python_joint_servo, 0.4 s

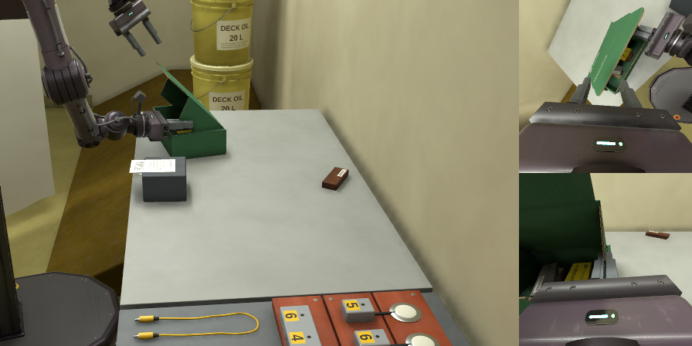R joints 11 21 -85 68 75 -10 43, 472 -111 106, 100 1 -8, 1 -100 1, 2. L joints 65 40 -79 132 -83 -50 101, 405 59 295, 52 -19 -83, -82 -37 -43, 54. Torso joints 902. Base. Camera 17 -1797 776, 34 84 -43, 93 -36 3
right.servo_j([0.194, 0.372, -1.490, 1.195, 1.304, -0.167, 0.750])
right.gripper.move(0.002)
left.servo_j([1.129, 0.694, -1.381, 2.303, -1.449, -0.865, 1.766])
left.gripper.move(0.054)
torso.move(0.902)
base.move(0.000, 0.000, 0.000)

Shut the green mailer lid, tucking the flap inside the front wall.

right.servo_j([0.194, 0.368, -1.489, 1.184, 1.299, -0.167, 0.757])
right.gripper.move(0.000)
left.servo_j([1.415, 0.443, -1.576, 2.062, -1.464, -0.574, 1.738])
torso.move(0.904)
